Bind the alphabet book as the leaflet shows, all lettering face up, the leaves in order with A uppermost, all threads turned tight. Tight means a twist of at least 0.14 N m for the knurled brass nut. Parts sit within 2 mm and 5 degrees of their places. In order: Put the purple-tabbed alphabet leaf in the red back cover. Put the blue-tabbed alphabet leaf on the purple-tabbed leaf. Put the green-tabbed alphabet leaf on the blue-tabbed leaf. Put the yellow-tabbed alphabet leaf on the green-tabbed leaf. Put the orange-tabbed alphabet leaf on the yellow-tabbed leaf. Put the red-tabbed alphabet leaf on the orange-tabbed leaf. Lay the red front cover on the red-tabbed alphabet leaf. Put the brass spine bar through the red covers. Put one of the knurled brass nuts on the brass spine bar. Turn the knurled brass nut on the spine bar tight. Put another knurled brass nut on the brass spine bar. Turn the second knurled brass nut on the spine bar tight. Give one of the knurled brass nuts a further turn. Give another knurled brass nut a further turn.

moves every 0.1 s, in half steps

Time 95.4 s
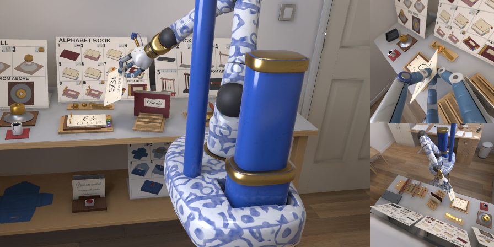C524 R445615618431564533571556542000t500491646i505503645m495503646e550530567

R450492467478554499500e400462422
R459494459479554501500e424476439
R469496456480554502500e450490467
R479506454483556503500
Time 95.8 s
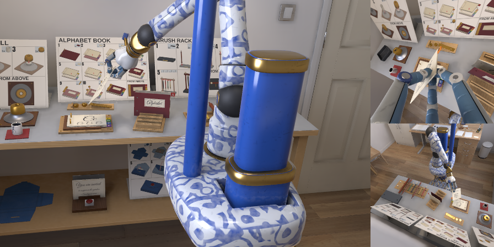C524 R437615610446570547580560503000t500491646i505503645m495503646e534525556

R484512454486556504500
R493516453490556506500
R500518458494556506500
R506522464501556509500
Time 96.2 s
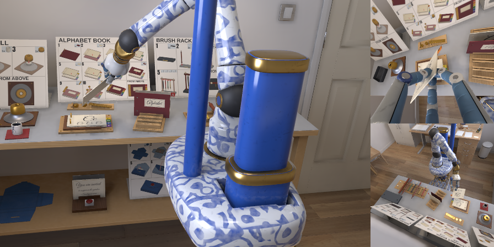C524 R436618601465571561570563467000t500491646i505503645m495503646e526526555

R511526472508554509500
R510528482517552513500
R508532493525548515500
R499536503536536521500
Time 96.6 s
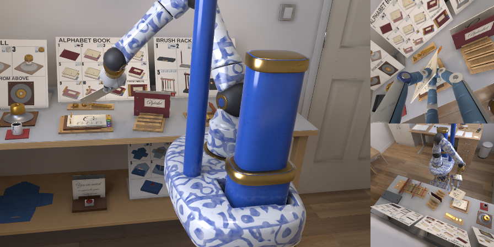C524 R439624598484559579548575454000t500491646i505503645m495503646e512532558

R490538511542524524500
R477542512548508525500
R465548512550492526500
R459556506547478523500
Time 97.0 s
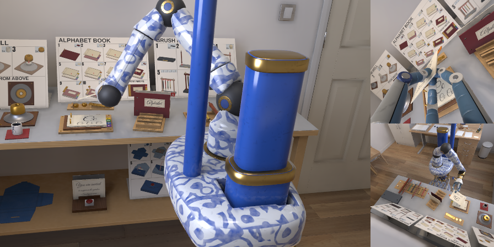C524 R433632601478525594531593482000t500491646i505503645m495503646e492547561

R460562499540468520500
R468568493528470516500
R480568493517478509500
R490556499508488502500
